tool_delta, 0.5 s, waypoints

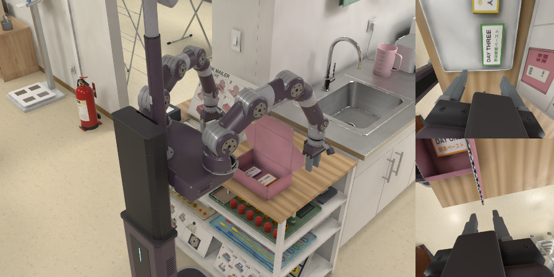R 429 1220 1567, 1 100 1, 75 -1 66, 36. L 1 1309 1984, 0 100 0, 85 1 52, 76. Base. Camera 1393, -1 57 82, 100 1 0

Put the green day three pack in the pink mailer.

R501500500500500500500 L563506512500501476500 B500500500
